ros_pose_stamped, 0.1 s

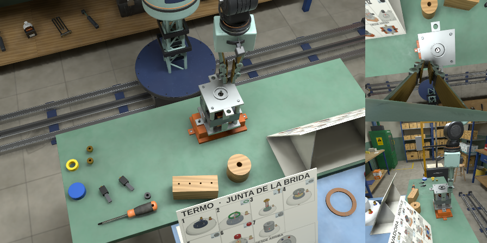R 760 -1 221, 0 0 -100, -26 -96 0, 15. Base. Camera 1534 -377 1286, -52 14 -85, 30 95 -3
pose: {position: {x: 0.7598, y: -0.0012, z: 0.2211}, orientation: {x: 0.991, y: -0.133, z: 0.000, w: 0.001}}
gripper: {position: 0.0149}
base: {forward: 0.0000, left: 0.0000, turn_left: 0.000}

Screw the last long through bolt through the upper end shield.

pose: {position: {x: 0.7598, y: -0.0012, z: 0.2201}, orientation: {x: 0.991, y: -0.137, z: 0.000, w: 0.001}}
gripper: {position: 0.0079}
base: {forward: 0.0000, left: 0.0002, turn_left: 0.000}
